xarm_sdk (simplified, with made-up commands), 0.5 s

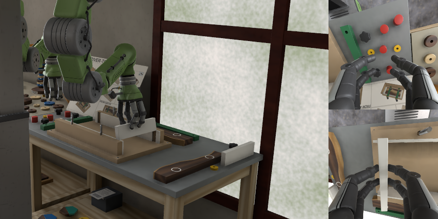R 360 -122 886, 1 -19 -98, -1 98 -19, 11, tips 19 -13 145, 18 14 145, -18 14 146, -18 -13 145. L 380 430 892, 0 -1 -100, 26 97 -1, 34, tips 18 25 146, 18 -25 147, -18 -25 147, -18 25 147. Base. Camera -692 -1241 1333, 71 66 -24, 68 -73 4
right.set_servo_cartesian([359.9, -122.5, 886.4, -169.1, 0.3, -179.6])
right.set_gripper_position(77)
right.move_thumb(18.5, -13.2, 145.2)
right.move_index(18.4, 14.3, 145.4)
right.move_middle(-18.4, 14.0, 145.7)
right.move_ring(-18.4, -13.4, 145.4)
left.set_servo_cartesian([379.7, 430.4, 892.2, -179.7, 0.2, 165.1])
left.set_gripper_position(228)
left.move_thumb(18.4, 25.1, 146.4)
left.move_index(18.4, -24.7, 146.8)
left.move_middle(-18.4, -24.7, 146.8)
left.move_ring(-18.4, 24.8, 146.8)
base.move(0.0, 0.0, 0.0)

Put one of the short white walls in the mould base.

right.set_servo_cartesian([361.8, -125.3, 881.1, -177.6, 0.5, -179.4])
right.set_gripper_position(0)
right.move_thumb(18.5, 10.9, 131.8)
right.move_index(18.4, -19.6, 125.6)
right.move_middle(-18.4, -20.8, 125.0)
right.move_ring(-18.4, 19.8, 124.9)
left.set_servo_cartesian([379.7, 430.3, 892.3, -179.6, 0.2, 165.1])
left.set_gripper_position(230)
left.move_thumb(18.4, 25.3, 146.8)
left.move_index(18.4, -25.0, 146.9)
left.move_middle(-18.4, -25.0, 146.9)
left.move_ring(-18.4, 25.1, 146.8)
base.move(0.0, -0.1, 0.0)
